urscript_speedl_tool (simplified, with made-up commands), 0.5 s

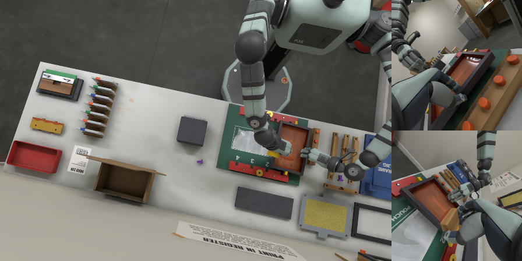R 341 965 90, 3 100 -3, 95 -4 -30, 44, tips 13 11 105, 17 68 105, 4 67 105, -10 59 102. L 494 1046 75, -19 96 19, 86 26 -43, 6, tips 11 -27 104, 14 -47 105, 4 -45 105, -11 -43 102. Base. Camera 1097, 1 99 16, 100 -1 0

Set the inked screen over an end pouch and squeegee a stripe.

right: speedl(in_tool([0.000, 0.001, 0.000, 0.00, 0.00, 0.00]), a=5)
right: rq_move(165)
right: set_thumb([0.000, 0.000, 0.000])
right: set_index([0.000, 0.000, 0.000])
right: set_middle([0.000, 0.000, 0.000])
right: set_ring([0.000, -0.002, 0.000])
left: speedl(in_tool([-0.002, 0.014, 0.030, 0.03, -0.01, -0.04]), a=5)
left: rq_move(255)
left: set_thumb([0.000, 0.000, 0.000])
left: set_index([0.000, 0.000, 0.000])
left: set_middle([0.000, 0.000, 0.000])
left: set_ring([0.000, 0.000, 0.000])
set_base([0.000, 0.000, 0.000])
